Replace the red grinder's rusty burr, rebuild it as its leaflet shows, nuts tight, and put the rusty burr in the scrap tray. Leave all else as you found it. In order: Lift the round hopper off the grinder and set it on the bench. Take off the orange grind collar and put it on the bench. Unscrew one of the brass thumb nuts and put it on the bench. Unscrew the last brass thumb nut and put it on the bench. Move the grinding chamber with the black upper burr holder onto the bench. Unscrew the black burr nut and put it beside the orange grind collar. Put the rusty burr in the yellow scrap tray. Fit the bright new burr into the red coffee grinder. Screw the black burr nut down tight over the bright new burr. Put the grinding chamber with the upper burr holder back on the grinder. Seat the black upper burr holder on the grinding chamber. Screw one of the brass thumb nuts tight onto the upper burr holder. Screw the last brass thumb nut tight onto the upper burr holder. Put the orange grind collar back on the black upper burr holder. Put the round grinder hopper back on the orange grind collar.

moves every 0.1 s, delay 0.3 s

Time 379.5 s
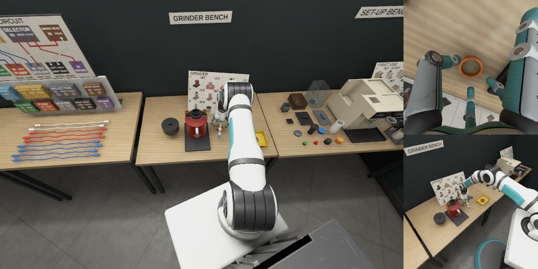C555 R532746440500600500410500544071t500457647i611464631m525535647r474535647l388464629e530613365

R500503499t500508500m495493500r505493500
Rt500510500m494491500r507492500
Rt500502499i502499498m499498499r502498499
Rt500505498i501500499m497496498r503496498l502500502
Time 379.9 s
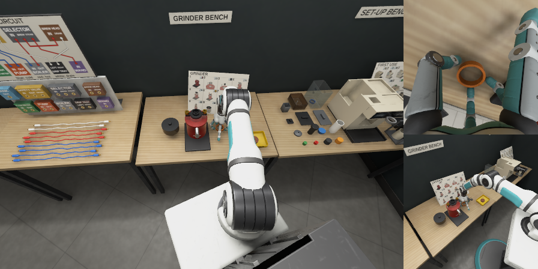C555 R532753440500600500410500544067t500459647i611464631m524534647r475533647l388464629e530620365

Rt500509496i497501502m495493497r504494497l504501504
Rt500510497i494502505l506502505
Ri494502505m495492498r504494498l506502505
Ri496501503l506502505
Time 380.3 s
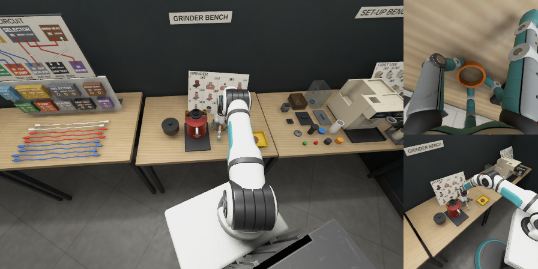C555 R531753440500600500410500544055t500465646i610464632m521529646r479528646l388464629e530620365

Rl506502505
R500497499i498500501m496492497l506502504
R500486499l506502504
R500472499500501500500i498501501l506502504
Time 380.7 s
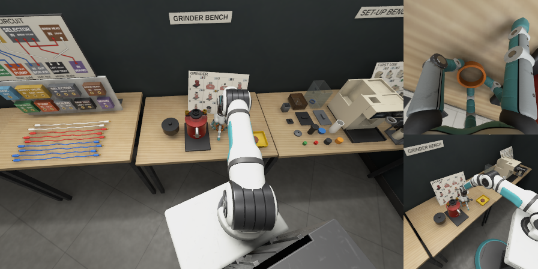C555 R532753440500600500410500544053t500466646i602467639m520529646r480528646l394466635e530620365

R499457499500504500500i497501502l507502504
R499448499500507500500i496501502r504495498l507502504
R497443499500509500500i496501502
R494442498499510500500l504502502
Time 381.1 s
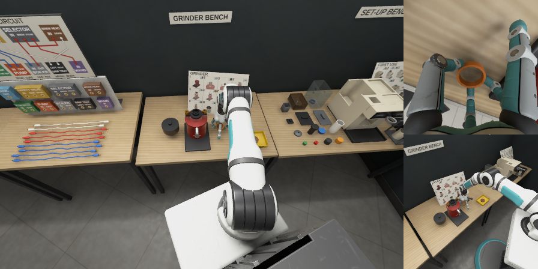C555 R531747440500600500411500545053t500466646i599468640m520528646r480527646l402468640e530615365

R491442497499510500500i496501502l503501501
R488443497500511500500
R482446495500513500500i496501502
R475449494499515500500
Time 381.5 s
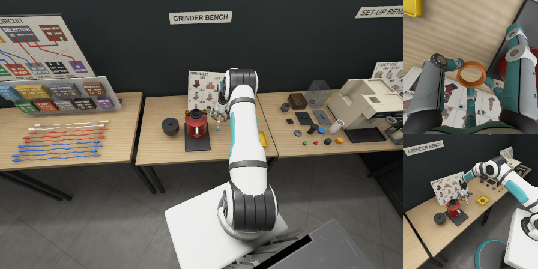C555 R530724439500600500417500556053t500466646i595469643m520528646r480527646l408470644e529595361

R465457492499517500500
R457467490499518500500
R450481488500516500500i498501500
R447493488500514500500
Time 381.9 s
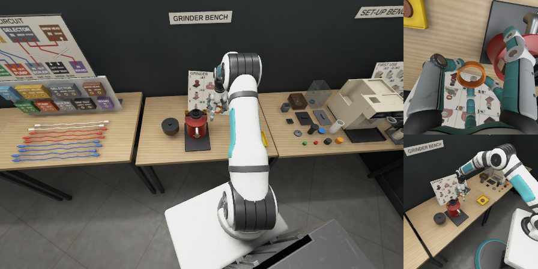C555 R522700438500600500430500571053t500466646i591470645m520528646r480527646l411471645e525579354

R452502489500512501500
R462509491500509501500
R478512494500506500500
R492511497500504500500
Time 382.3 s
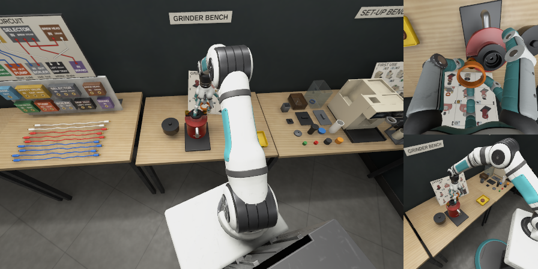C555 R501691434501600500449500586053t500466646i588471645m520528646r480527646l411471645e516573349

R500506499
R502501500500500501500
R502499500
hold
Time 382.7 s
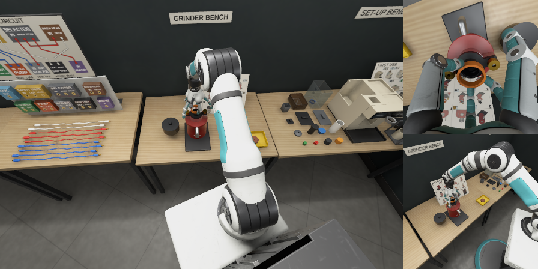C555 R490696431501600500459500591053t500466646i588471645m520528646r480527646l411471645e510575350

hold
hold
hold
R501500499500501500500
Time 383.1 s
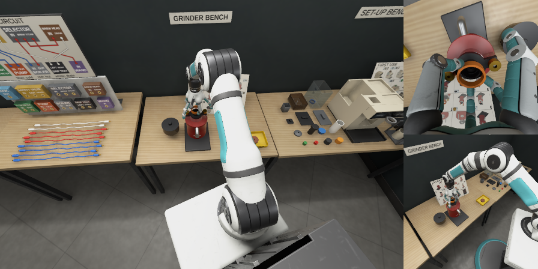C555 R490697431500600500459500591053t500466646i588471645m520528646r480527646l411471645e510575350

R501502499500503500500
R501503499500507500500m497492497
R501503499500513500500
R500502499500518500500
R500502499500521500500
R501503499500521500500
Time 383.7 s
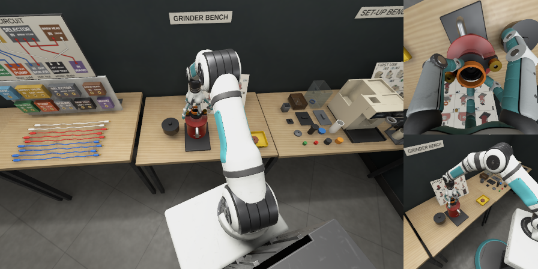C555 R490698431500600500464500593053t500466646i588471645m521528646r480527646l411471645e510576350

R501504499500517500500
R501504499500512500500
R500504499500508501500
R500503499500504501500
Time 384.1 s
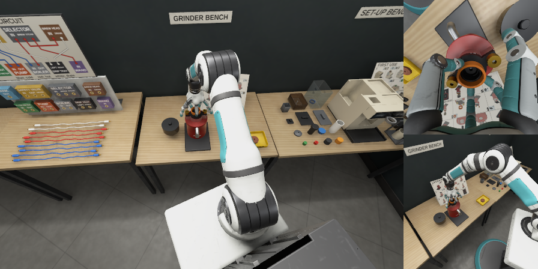C555 R490699431500600500492500600053t500466646i588471645m521528646r480528646l411471645e510577351

R500503499
R500503499
R500502499
R500501499
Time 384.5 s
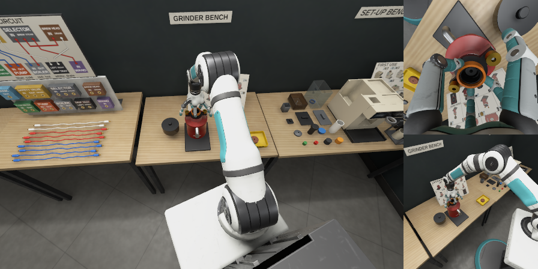C555 R490701431500600499506501600053t500466646i588471645m521528646r480528646l411471645e510578352

hold
hold
hold
Rt500505499m498496499r502498500
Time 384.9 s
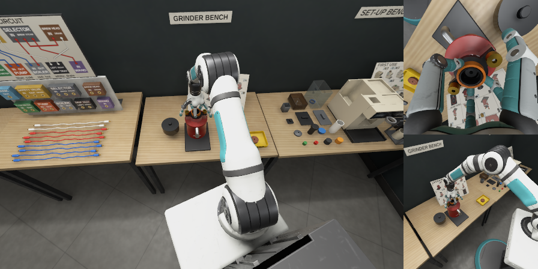C555 R490702431500600499506501600053t500466646i588471645m521528646r480528646l411471645e510579352

R500498499t500500499m500499500r501500500
Rt500499500m501500500r500501500
Rm501501500
Rt500499500r499501500
Rt500499500i502499499m501501500l498500499
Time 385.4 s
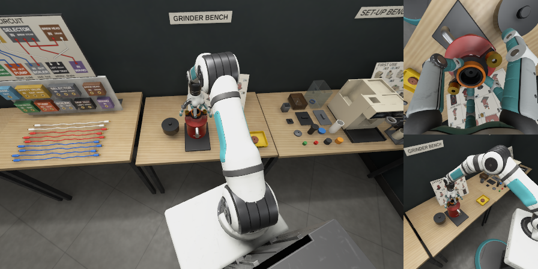C555 R490702431500600499506501600055t500464646i588471645m521529646r479528646l411471645e510579352

R501499499t500495500i506498497m503504500r497504500l494498497
Rt500494500i514495492m503505500r496505500l486496492
Rt500495500i514496492l484495490
Ri515495490m502503500r498503500l486495490
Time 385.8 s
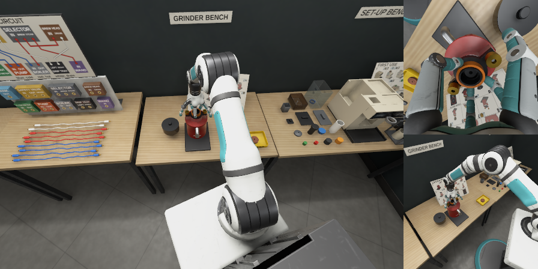C555 R490702431500600499506501600058t500463646i589471644m522530646r478530646l410471644e510578352

R500492499500501500500i511497492l490497492
R498480499500503500500l494498495
R485475498501505500500t500496500i504499496m502503500r498503500l496499497
R464481496500508500500t500493500i503499498m504505500r496506500l498499498
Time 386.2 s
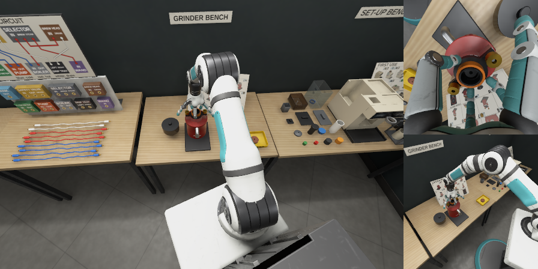C555 R490702431500600499506501600070t500457646i606465634m525535646r475534646l393465634e510578352

R447491496500509500500t500490500m505508500r494508500
R442499496500510500500t500490500m506509500r494509500
R443507495500510500500t500489500m507509500r493509500
R446516495500511500500t500489500m507509500r493509500
